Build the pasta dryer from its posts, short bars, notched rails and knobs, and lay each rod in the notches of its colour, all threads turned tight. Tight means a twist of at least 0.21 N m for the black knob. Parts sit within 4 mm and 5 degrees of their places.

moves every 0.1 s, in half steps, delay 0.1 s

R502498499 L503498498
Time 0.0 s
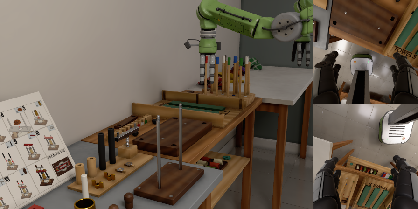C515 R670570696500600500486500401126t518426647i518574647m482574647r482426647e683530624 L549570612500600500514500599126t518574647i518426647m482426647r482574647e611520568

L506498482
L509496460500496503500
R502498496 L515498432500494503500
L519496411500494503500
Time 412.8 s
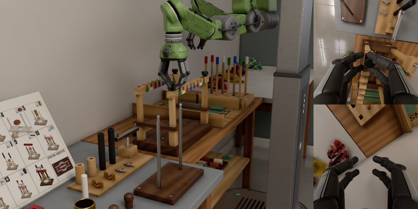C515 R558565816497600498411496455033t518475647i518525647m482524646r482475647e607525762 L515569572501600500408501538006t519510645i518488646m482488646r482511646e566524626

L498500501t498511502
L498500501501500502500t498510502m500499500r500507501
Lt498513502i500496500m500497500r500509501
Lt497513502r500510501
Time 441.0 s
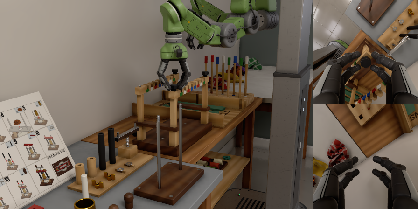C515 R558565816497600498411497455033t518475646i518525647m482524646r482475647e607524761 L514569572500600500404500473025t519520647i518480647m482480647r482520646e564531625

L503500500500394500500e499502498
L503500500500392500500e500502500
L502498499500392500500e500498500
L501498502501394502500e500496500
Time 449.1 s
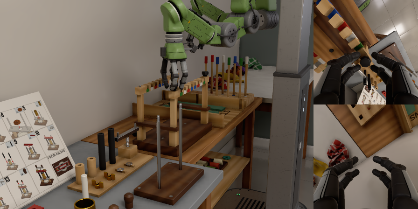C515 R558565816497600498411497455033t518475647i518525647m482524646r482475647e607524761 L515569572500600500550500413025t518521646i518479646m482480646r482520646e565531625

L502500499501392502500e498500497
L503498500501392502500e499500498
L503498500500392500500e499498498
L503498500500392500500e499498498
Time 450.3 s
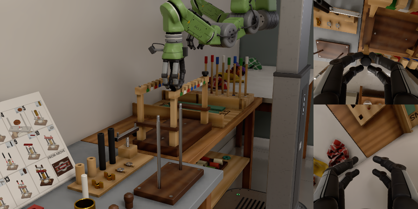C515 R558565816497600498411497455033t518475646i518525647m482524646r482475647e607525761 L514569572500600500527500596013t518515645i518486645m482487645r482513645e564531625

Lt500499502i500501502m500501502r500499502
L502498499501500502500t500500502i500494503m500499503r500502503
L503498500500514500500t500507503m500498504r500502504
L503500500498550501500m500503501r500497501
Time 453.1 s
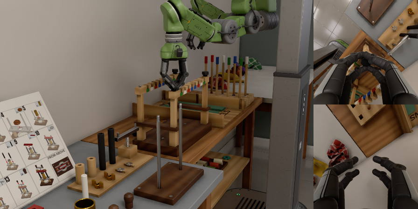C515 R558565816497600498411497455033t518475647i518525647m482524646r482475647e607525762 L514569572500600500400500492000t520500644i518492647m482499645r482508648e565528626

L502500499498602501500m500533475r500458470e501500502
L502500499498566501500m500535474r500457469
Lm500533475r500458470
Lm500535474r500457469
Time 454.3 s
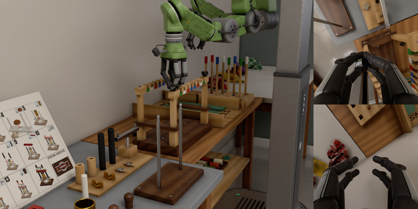C515 R558565816497600498411497455033t518475647i518525647m482524646r482475647e607525761 L514569572500600500439500579000t520500644i518492647m482499645r482508648e565527626

Lt499480487i500539473m500533475r500459470
Lt499490493i500528483m500521485r500470481
L503500500500498500500t499509500i500504495m500497497r500495494
L503500500500490500500t499522502i500486499m500479501r500514498
L503498500500482500500t499522503i500483500m500478502r500516499
L502498503501472502500t499520504r500516501
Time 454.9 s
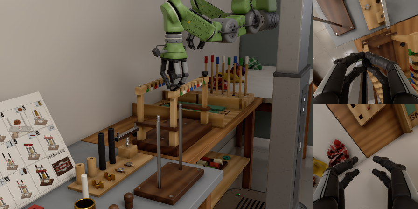C515 R558565816497600498411497455033t518475647i518525647m482524646r482475647e607525761 L514569572500600500436500577001t520507643i518491645m482494644r482510646e565527626

L504498505501466502500t499508501r500509501
L507500505500462500500t500501500r500503500
L506500508500462500500t500499500
L507500512500462500500
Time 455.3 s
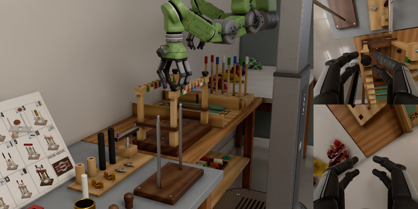C515 R558565816497600498411497455033t518475646i518525647m482524646r482475647e607525762 L515569573500600500420500560034t518526647i518476646m482476646r482525646e566528626

L507500515500462500500
L504500515500462500500
L502500512502464499500
L501498507500472500500
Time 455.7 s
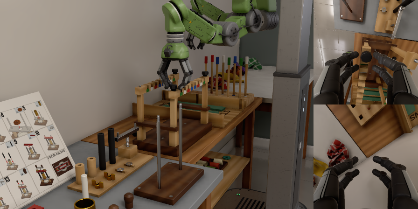C515 R558565816497600498411497455033t518475647i518525647m482524646r482475647e607525761 L516570575500600500406500535034t519525647i518475646m482476646r482525646e567530628

L500498503500484500500
L501500502500492500500
hold
hold
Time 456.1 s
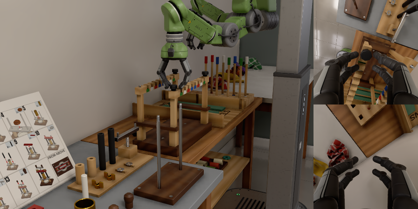C515 R558565816497600498411497455033t518475646i518525647m482524646r482475647e607525762 L515569577500600500402500521034t519525647i518475646m482476646r482525646e567531628

hold
hold
hold
L502500499
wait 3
L502500499
L500500497t500497500i500502500m500502500r500498500
Lt500495500i500504500m500504500r500496500
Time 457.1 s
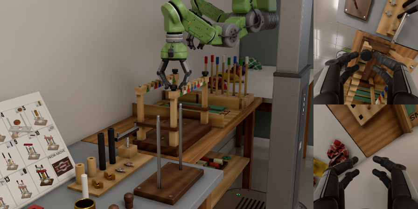C515 R558565816497600498411497455033t518475647i518525647m482524646r482475647e607525761 L515570576500600500402500521034t519525647i518475646m482476646r482525646e567531628

Lt500495500i500504500m500504500
Lt500495500i500504500m500504500r500496500
Lt500494500i500504500m500504500r500496500
Lt500500499i500499500m500504500r500496500
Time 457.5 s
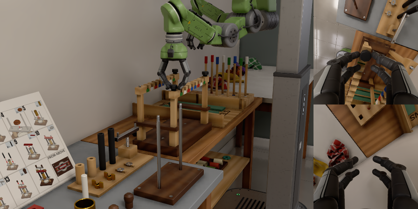C515 R558565816497600498411497455033t518475646i518525647m482524646r482475647e607525761 L515570576500600500402500521025t519520647i518479647m482480646r482520646e566531628

Lt500501499m500504500r500496500
Lm500504500r500496500
Li500501500m500504500r500496500
Lm500504500r500496500
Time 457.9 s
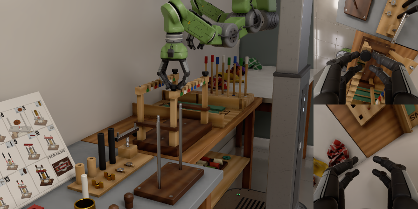C515 R558565816497600498411497455033t518475646i518525647m482524646r482475647e607525761 L515570576500600500402500521027t519520646i518478647m482485646r482516646e567531628

Lm500504500r500496500
Lm500504500r500496500
Lm500504500r500496500
Lm500504500r500496500
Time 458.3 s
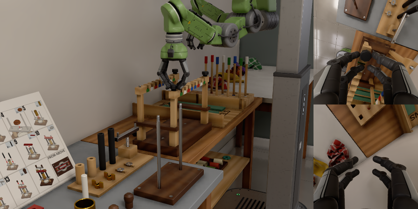C515 R558565816497600498411497455033t518475646i518525647m482524646r482475647e607525761 L515570576500600500402500521026t519521646i518478647m482490646r482511646e567531628

Lm500505500r500496500
Lm500505500r500496500
Lm500501500r500498500
Lt500488496i500517494m500515492r500485492
Lt500477490i500533484m500530480r500470481
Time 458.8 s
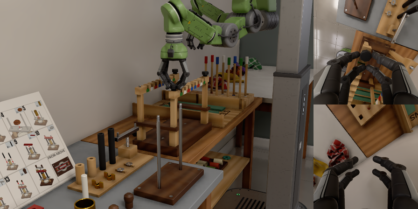C515 R558565816497600498411497455033t518475647i518525647m482524646r482475647e607525761 L515570576500600500402500521026t519521646i518478647m482494647r482508647e567531628

Lt500470484i500542475m500539470r500462470
Lm500537471r500463472
L503498500500504500500t500471484m500538471r500462472
L503498500500510500500
L504498499500520500500t500471485
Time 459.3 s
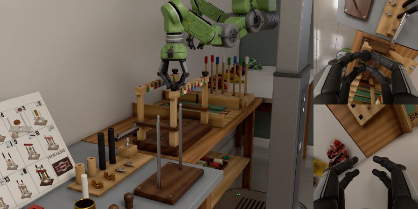C515 R558565816497600498411497455033t518475647i518525647m482524646r482475647e607525761 L515570576500600500403500522020t519518645i518481646m482496645r482505645e567531628

L506498498500528500500
L509498498501534502500
L508498497501536502500
L506498498498534501500
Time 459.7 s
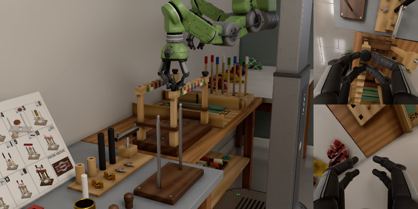C515 R558565816497600498411497455033t518475646i518525647m482524646r482475647e607525761 L516570576500600500408500540020t520517645i518481646m482496645r482505645e567530628

L506498498498528501500
L506498501500518500500
hold
L501498502
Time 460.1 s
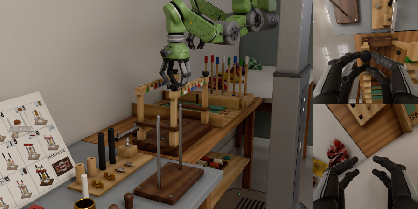C515 R558565816497600498411497455033t518475647i518525647m482524646r482475647e607525761 L517570575500600500417500556020t520517645i518481646m482496645r482505645e568529629

hold
Lt499478490i501533484m500530480r500470481
Lt499492497i500512496m500511495r500489495
L503498500500500500500t500501500i500500501m500499500r500501500
L503498500500496500500t500501500i500499500
L501498502500490500500t500501500i500498500m500499500r500501500
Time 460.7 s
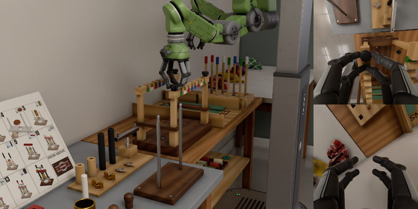C515 R558565816497600498411497455033t518475646i518525647m482524646r482475647e607525761 L516570575500600500418500557022t520519646i518480646m482495646r482506646e568529629

L501498502500484500500t500501499i500498499m500499499r500501499
L500498503500480500500t499505500i500495500m500493500r500507500
L500498503500480500500t499509500i500493500m500486500r500515500
L500498500501480502500t499507501i500495500m500484501r500514501
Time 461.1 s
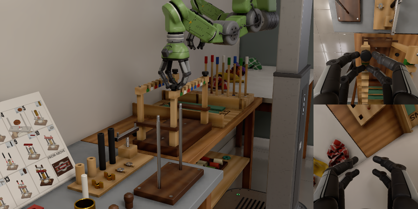C515 R558565816497600498411497455033t518475647i518525647m482524646r482475647e607525762 L516570576500600500412500548028t520521645i518477646m482492645r482509645e567529629

L500498500501480502500t499502501i500499500r500510501
L500498500500480500500t499498501i500502501r500505501
L498498501500480500500t499497500i500503500
L498498501498480501500i500502500
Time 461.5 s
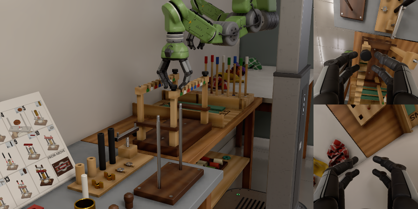C515 R558565816497600498411497455033t518475646i518525647m482524646r482475647e607525762 L516570576500600501406500534038t519527647i518474646m482477646r482523646e567530628

L500498500498484501500
L500498500500490500500
hold
hold
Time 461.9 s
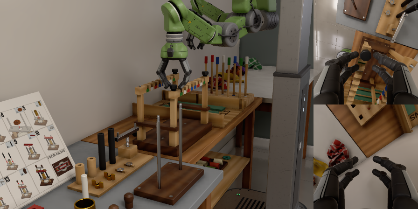C515 R558565816497600498411497455033t518475647i518525647m482524646r482475647e607525761 L515569576500600500403500523034t518525646i518475647m482476646r482524647e567531628

L503500500500500500500
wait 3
L506498501t500498500i500503500m500502500r500497500
Lt500495500i500505500m500505500r500495500
Li500505500r500495500
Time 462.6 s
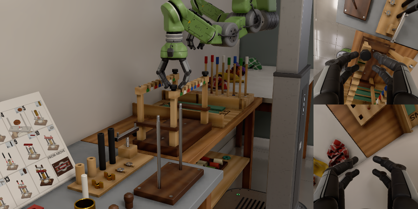C515 R558565816497600498411497455033t518475646i518525647m482524646r482475647e607525761 L515569576500600500403500522034t518525646i518475647m482476646r482524647e567531628

Lt500495500i500505500m500505500r500495500
Lt500498500i500505500m500505500r500495500
Lt500501500i500500499m500505500r500495500
Lm500505500r500495500
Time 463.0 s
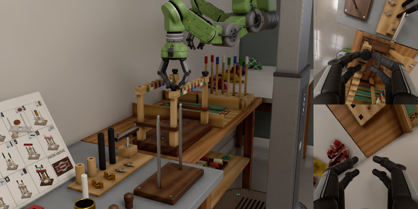C515 R558565816497600498411497455033t518475646i518525647m482524646r482475647e607525761 L515569576500600500403500522025t518521647i518480647m482482646r482517647e567531628

Lm500505500r500495500
Lm500505500r500495500
Li500499501m500505500r500495500
Lm500505500r500495500
